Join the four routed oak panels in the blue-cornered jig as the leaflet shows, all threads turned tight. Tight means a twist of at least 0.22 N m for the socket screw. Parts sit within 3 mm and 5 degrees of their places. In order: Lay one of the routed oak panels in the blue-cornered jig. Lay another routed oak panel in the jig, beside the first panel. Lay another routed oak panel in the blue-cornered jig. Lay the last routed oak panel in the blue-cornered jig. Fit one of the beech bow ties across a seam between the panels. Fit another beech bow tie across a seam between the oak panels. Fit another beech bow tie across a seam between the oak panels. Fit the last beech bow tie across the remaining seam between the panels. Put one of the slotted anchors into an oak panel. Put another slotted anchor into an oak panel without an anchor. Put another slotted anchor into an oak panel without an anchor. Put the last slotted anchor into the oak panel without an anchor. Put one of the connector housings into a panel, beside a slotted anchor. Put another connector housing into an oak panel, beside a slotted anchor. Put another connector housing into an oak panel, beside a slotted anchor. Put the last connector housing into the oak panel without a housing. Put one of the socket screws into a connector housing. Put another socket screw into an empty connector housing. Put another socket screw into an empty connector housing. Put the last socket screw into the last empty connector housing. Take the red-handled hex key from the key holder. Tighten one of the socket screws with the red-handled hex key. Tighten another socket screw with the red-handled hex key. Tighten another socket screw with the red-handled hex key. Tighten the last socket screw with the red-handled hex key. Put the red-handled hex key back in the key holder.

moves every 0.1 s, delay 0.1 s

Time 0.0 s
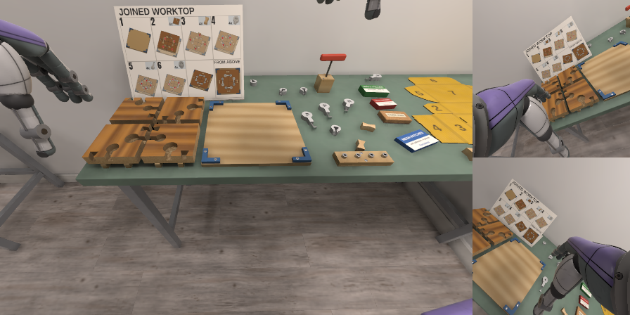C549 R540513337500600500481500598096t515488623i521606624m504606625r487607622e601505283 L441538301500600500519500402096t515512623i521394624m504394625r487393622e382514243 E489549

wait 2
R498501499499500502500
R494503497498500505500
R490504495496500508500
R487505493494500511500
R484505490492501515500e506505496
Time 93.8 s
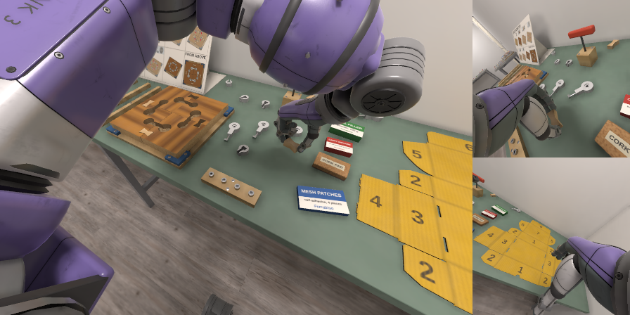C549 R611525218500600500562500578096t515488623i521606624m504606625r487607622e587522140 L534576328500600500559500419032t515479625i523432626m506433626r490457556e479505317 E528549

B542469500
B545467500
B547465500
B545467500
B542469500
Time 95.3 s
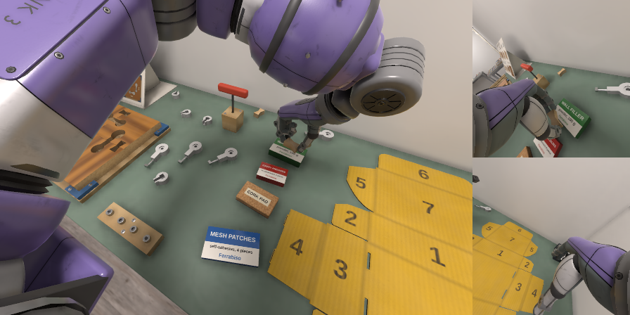C549 R611526218500600500562500578096t515488623i521606624m504606625r487607622e586522140 L534577328500600500559500420032t515479625i523432626m506433626r490457556e479505317 E528549

hold
hold
hold
L500492500
L497485500500501500500
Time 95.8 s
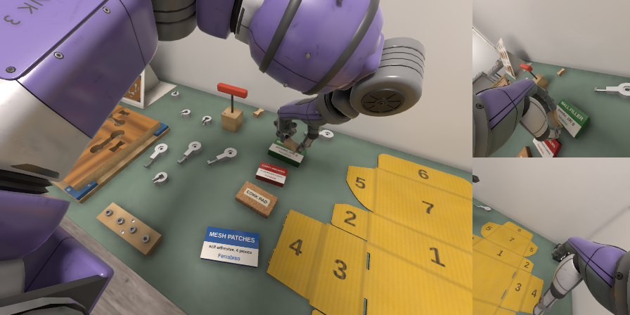C549 R611526218500600500562500578096t515488623i521606624m504606625r487607622e586522140 L533577328500600500559500420032t513479624i524433625m506433626r490457556e478505317 E528549

L485485501500504500500t502487498
L470489502500509500500
L453495503500514499500
L442500504500517499500e432494504
L438502507500518500500e423500499
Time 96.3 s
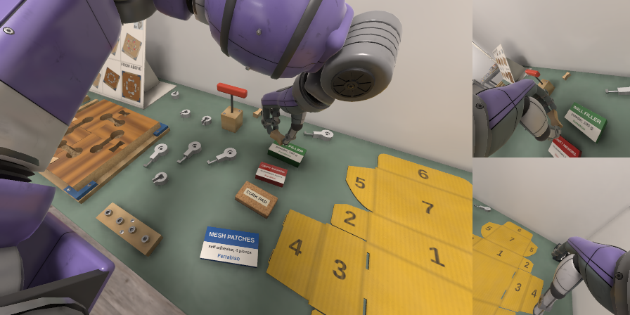C549 R611526218500600500562500578096t515488623i521606624m504606625r487607622e586522140 L521571329501600501549500413032t514479624i524432625m506433626r490457556e462501319 E528549

L438502509500518500500
L439503510500518499500e411526485
L438503512500519499500e406543474
L437502511500518500500e409553461
L437502509500517500500
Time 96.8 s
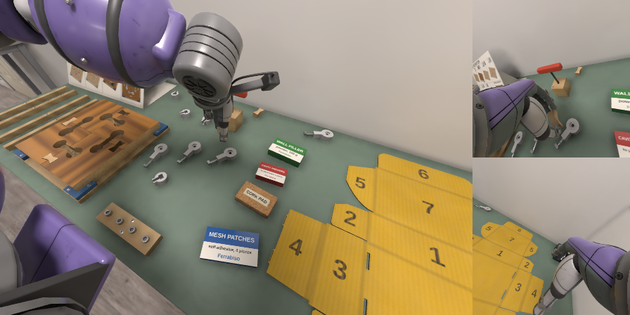C549 R611526218500600500562500578096t515488623i521606624m504606625r487607622e586522140 L491572333503600500519500402031t514479624i524432625m506433626r490457556e416511313 E528549

L436502506500517500500
L437502502500517500500
L436503499500517500500
L436502498500517500500
L436502497500518500500
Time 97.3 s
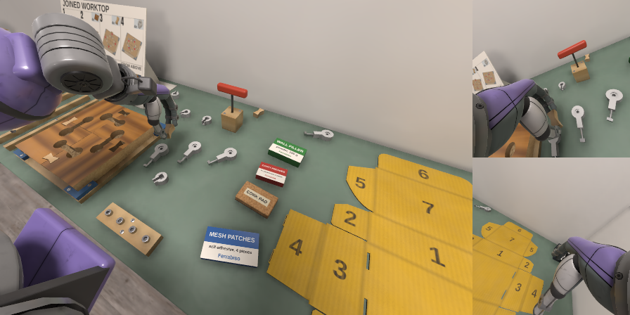C549 R611525218500600500562500578096t515488623i521606624m504606625r487607622e586522140 L454573336504600500483500401031t514479624i524432625m506433626r490457556e382536278 E528549

L440503496500518500500
L447505496499516500500
L459507497500512500500e500510475
L476512498500508500500e501508486
L489515499e501505493
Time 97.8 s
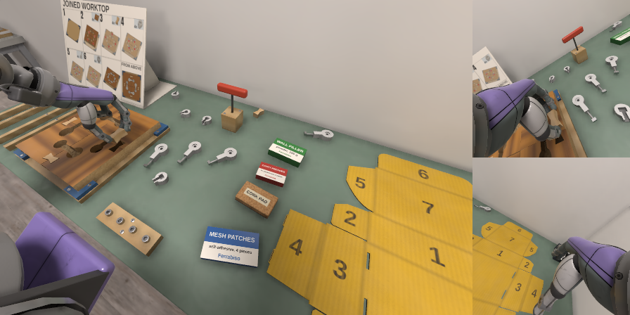C549 R611526218500600500562500578096t515488623i521606624m504606625r487607622e586522140 L425575335505600498455501411031t514479624i524432625m506433626r490457556e377546251 E528549

L497510500
L500503500500500501500t502487498m500506498
hold
L500500500
hold
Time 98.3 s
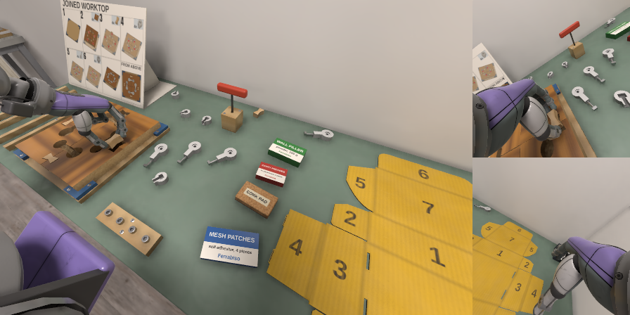C549 R611525218500600500562500578096t515488623i521606624m504606625r487607622e586522140 L422579334504600498452500412032t515479624i524432625m507433626r490457556e377548249 E528549

hold
hold
L500502500500500501500
L500504499501499502500
L500505499501499502500
L500505500
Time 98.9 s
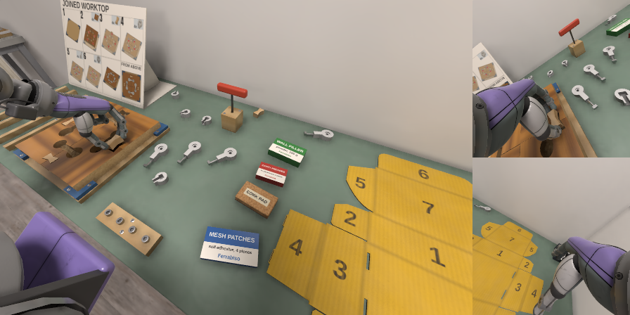C549 R611525218500600500562500578096t515488623i521606624m504606625r487607622e586522140 L422580334502600499453500412032t515479624i524432625m507433626r490457556e377547249 E528549

L500505500
L500505500
hold
hold
hold
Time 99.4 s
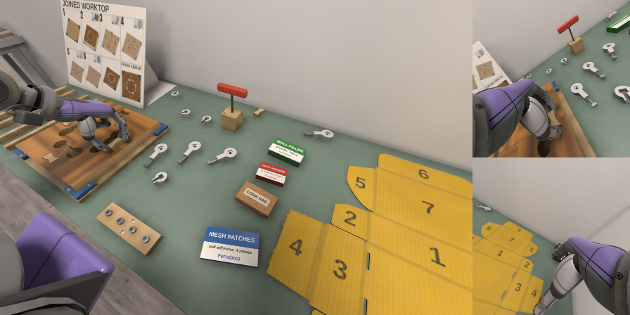C549 R611525218500600500562500578096t515488623i521606624m504606625r487607622e586522140 L422582334502600499453500412032t515479624i524432625m507433626r490457556e377547248 E528549

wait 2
Lt501493499i499503499m500503499
L500499500t500499500i500501500m500501500
Lt500501500i500499500m500499500
Lt500502500i500498500m500498500
Lt500502500i500497500m500498500
Lt500502500i500497500m500497500
L500499500t500504500i500494500m500491500r500501504
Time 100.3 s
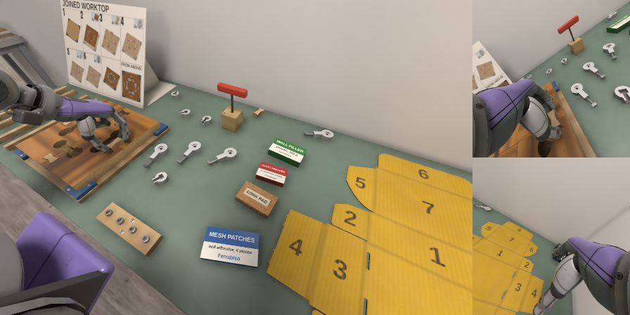C549 R611525218500600500562500578096t515488623i521606624m504606625r487607622e586522140 L422582334502600499453500412036t515482625i524430625m507431626r490457556e377547248 E528549

L500498500t500502500i500494500m500492499r500502506
L500495500r500503507
L500491500m499499500r500501505
L500490500r500500504
L500491500t500499500r500500502
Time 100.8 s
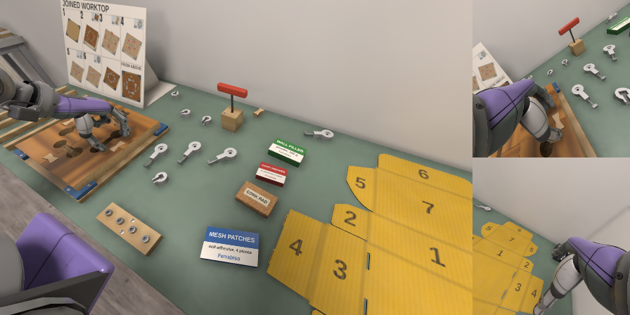C549 R611525218500600500562500578096t515488623i521606624m504606625r487607622e586522140 L421580334502600499453500412047t515484625i524423625m507422625r490460563e377547249 E528549

L500494500
hold
hold
hold
E508500
E532500
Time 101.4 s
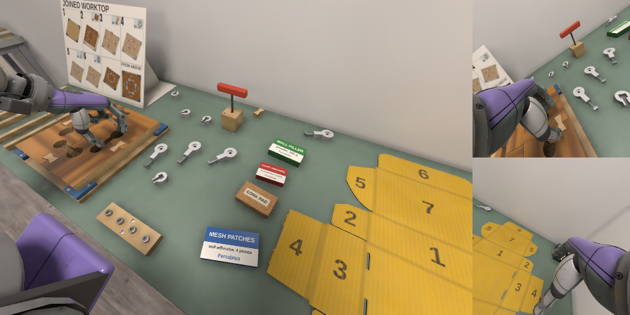C549 R611525218500600500562500578096t515488623i521606624m504606625r487607622e586522140 L421577334502600499453500412046t515484625i524423625m506423626r490460566e377546249 E528549

Lr500500501 E562500
E584500
E586500
E566500
hold
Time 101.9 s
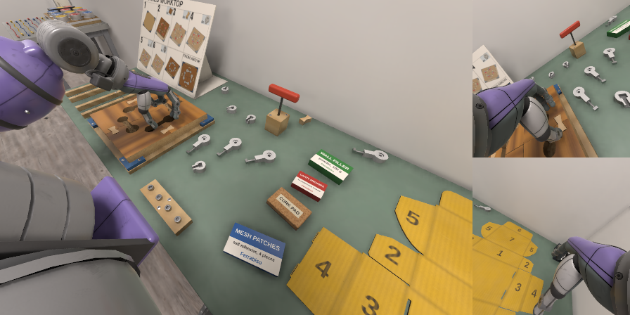C549 R602525184500600500583500556096t515488623i521606624m504606625r487607622e555522118 L457577353501600498429500430046t515484625i524423625m506423626r490460566e388546285 E546549

hold
hold
hold
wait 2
L500499500t500499500m500501500
L500492500t500495500i500506500m500506500e502501503
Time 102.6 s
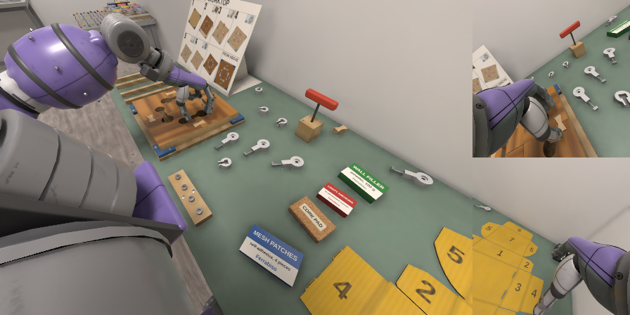C549 R595525171500600500589500545096t515488623i521606624m504606625r487607622e540522111 L473577357501600498420500440046t515484625i524423625m506423626r490460566e396546299 E553549

L500483500i500510500e504501506
L501471500t500495500i500505500m500506500e505496510
L501461500t500495500i500505500m500506500e505491513
L501455499500500501500t500495500e508491518
L502453498t500499499i500501500m500501499e510490520
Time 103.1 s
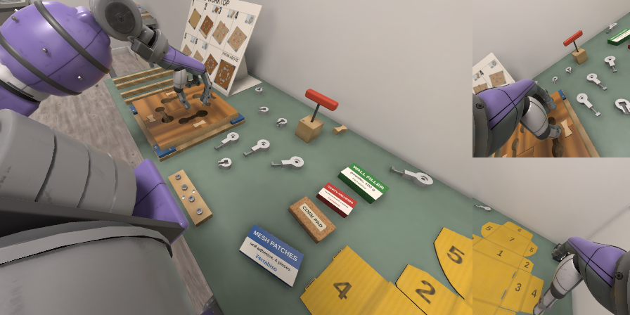C549 R595526171500600500589500545096t515488623i521606624m504606625r487607622e540522111 L473565357501600498420500440032t515478625i524431625m506430626r490460566e398545303 E553549

L503452497t500494499i499503500m500503499r500500499e511487521
L505451496t500498500i500501500m500501500
L507449494501500501500t500497500i500501500m500502500
L511449491501501502500t500501500m500499500
L518452484502502503500t500501500r500500501
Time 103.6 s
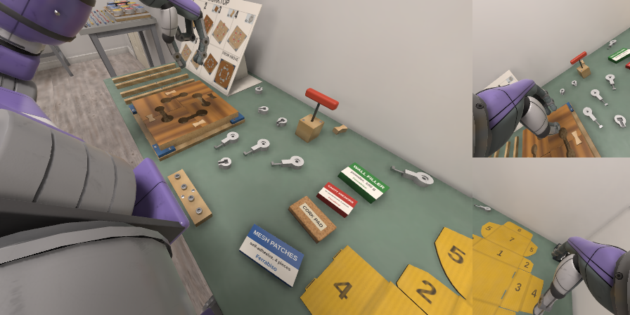C549 R595525171500600500589500545096t515488623i521606624m504606625r487607622e540522111 L475538355500600499420500440024t515472624i524434625m506434625r490460566e405537315 E553549

L525458477503502503500
L535473468504503504500
L545488462505503505500
L551497463505504506500
L556500466506505506500e551472524
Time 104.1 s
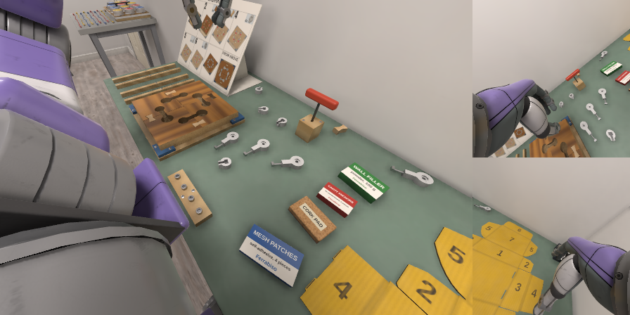C549 R595525171500600500589500545096t515488623i521606624m504606625r487607622e540522111 L491520341494600506418498443025t515473624i524434625m506433625r490460566e422524330 E553549

L559501474506505506500e555469519
L562501481507505506500e560469514
L564501489508505506500
L565500497508506506500
L564501506508506506500
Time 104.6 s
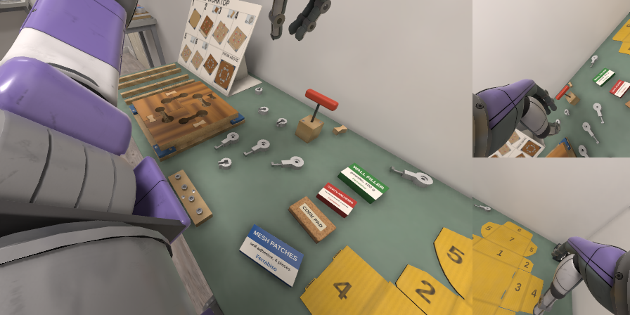C549 R595526171500600500589500545096t515488623i521606624m504606625r487607622e540522111 L523520329482596520413494450025t515473624i524434625m506433625r490460566e453509339 E553549

L563501514508506505500
L560501523508506505500e545492493
L556502531507506505500e539494491
L550504536507505504500e535498491
L546510539507505503500e532503492
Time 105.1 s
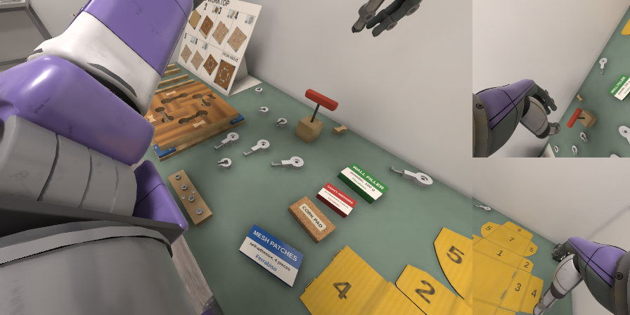C549 R595526171500600500589500545096t515488623i521606624m504606625r487607622e540522111 L556520337474590535409490459025t515473624i524434625m506433625r490460566e482503336 E553549

L536523534506504502500
L526538526505503501500
L516545518503502500500
L510547513502501500500
L506546509501501500500
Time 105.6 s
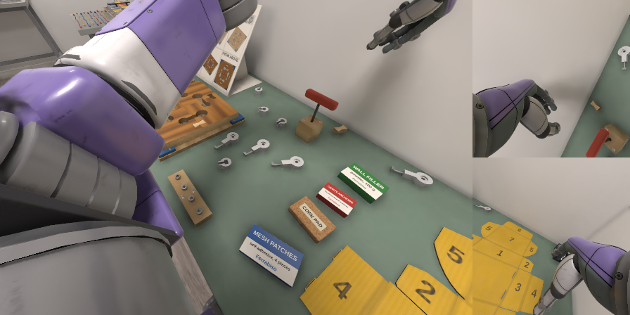C549 R595526171500600500589500545096t515488623i521606624m504606625r487607622e540522111 L574535352473585544408489463025t515473624i524434625m506433625r490460566e494510335 E553549

L505545506501501500500
L503544504
L502542503
L501540502
L501539501
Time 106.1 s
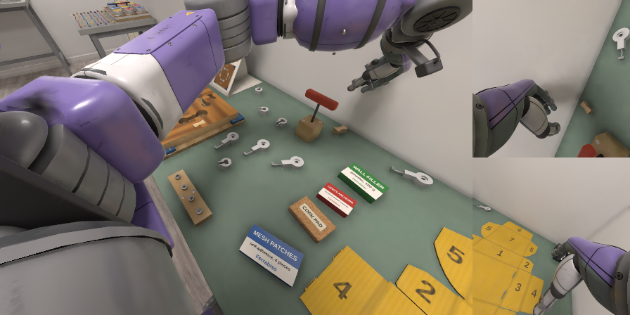C549 R595526171500600500589500545096t515488623i521606624m504606625r487607622e540522111 L576559356473585546407490464025t515473624i524434625m506433625r490460566e494522337 E553549

L501537501e499515501
L500535501e501513500
L500529500e501511500
L500522500
L500510500
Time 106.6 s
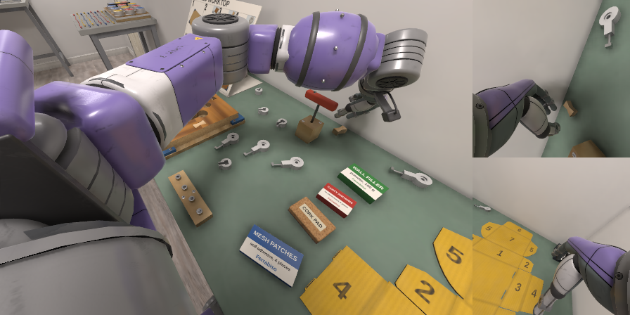C549 R595526171500600500589500545096t515488623i521606624m504606625r487607622e539522111 L577579356473585546407490464025t515473624i524434625m506433625r490460566e493531338 E553549

L500503500
hold
hold
hold
L499506501
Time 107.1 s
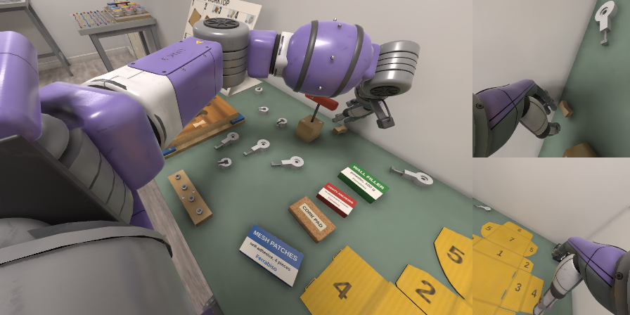C549 R595526171500600500589500545096t515488623i521606624m504606625r487607622e540522111 L577581356473585546407490464025t515473624i524434625m506433625r490460566e493532338 E553549

L498512502
L498514502
L499512500
L500508497
L500504493
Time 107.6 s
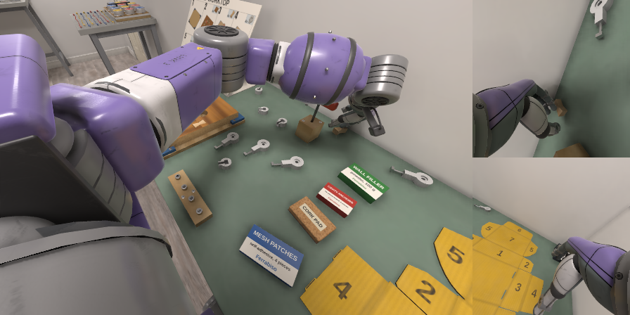C549 R595526171500600500589500545096t515488623i521606624m504606625r487607622e540522111 L576587356473585546407490464025t515473624i524434625m506433625r490460566e493535338 E553549

L498502487i500499500
L497502483
L497502481
L497502480
L497501480500500501500
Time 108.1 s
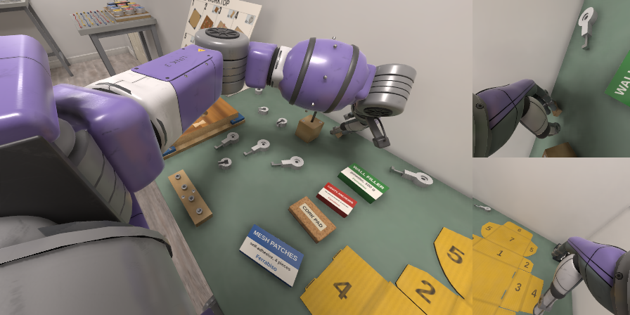C549 R595526171500600500589500545096t515488623i521606624m504606625r487607622e540522111 L575587348473585546407490464025t515473624i524433625m506433625r490460566e493535337 E553549

L497500481
L497500481
L498500482
L498499484e503497499
L498498487e503496499
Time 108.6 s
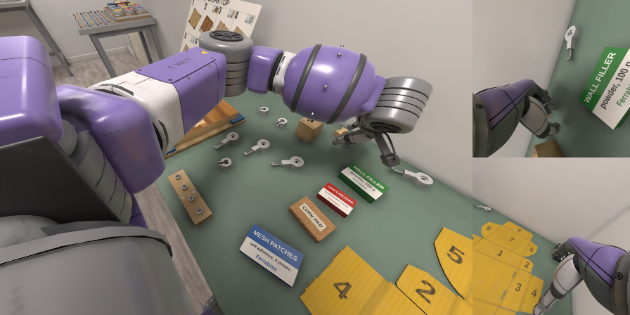C549 R595526171500600500589500545096t515488623i521606624m504606625r487607622e540522111 L574588338473584546407490464025t515473624i524433625m506433625r490460566e495536337 E553549

L499492493e503495499
L500486498e501493500
L500483500
L500484501
L500491500
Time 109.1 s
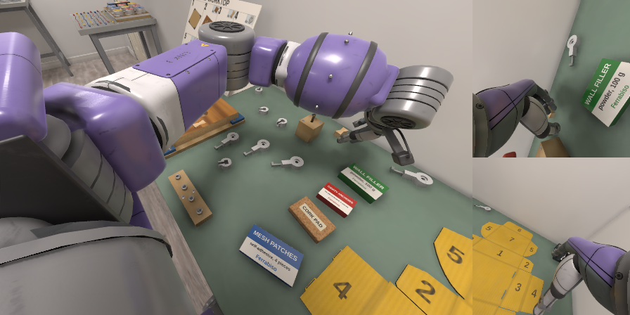C549 R595526171500600500589500545096t515488623i521606624m504606625r487607622e540522111 L573582336473584546407490464025t515473624i524433625m506433625r490460566e495533337 E553549

hold
hold
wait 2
L500493500
L501486501500499500500
L502485505498492499500
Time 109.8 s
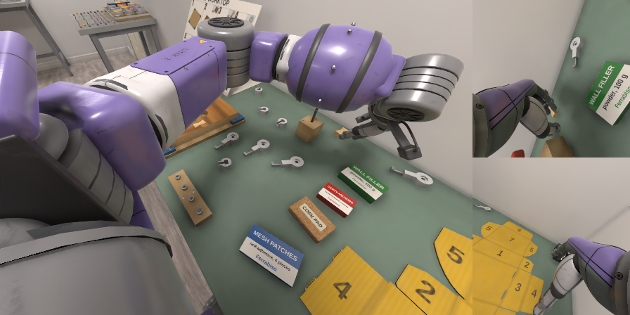C549 R595526171500600500589500545096t515488623i521606624m504606625r487607622e540522111 L573578336473584546407490464025t515473624i524433625m506433625r490460566e495532337 E553549

L504489509495483498500
L505495513493475496500
L506500516492470494500e517500492
L506502518493467492500e515501492
L506502518494466492500e515504491
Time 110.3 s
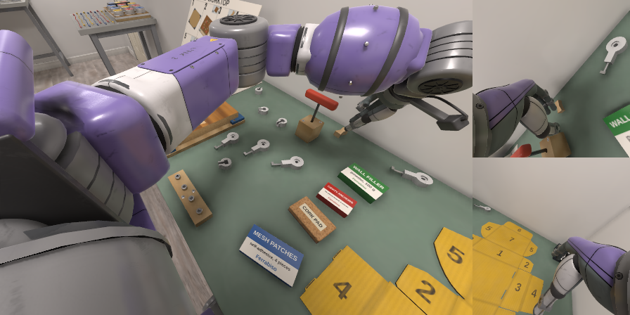C549 R595526171500600500589500545096t515488623i521606624m504606625r487607622e540522111 L575575341465591522429489430025t515473624i524433625m506433625r490460566e501530334 E553549

L505503518494467491500e514504492
L505503517496469491500
L504504514498472492500
L502508510499478493500
L501512506499487496500
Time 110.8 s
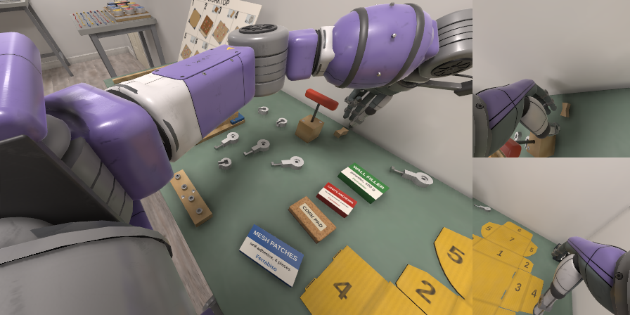C549 R595525171500600500589500545096t515488623i521606624m504606625r487607622e540522111 L578577349474597496477490403025t515473624i524433625m506433625r490460566e509532329 E553549

L501514503500495498500
L501509501
hold
L500500500
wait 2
L499507500
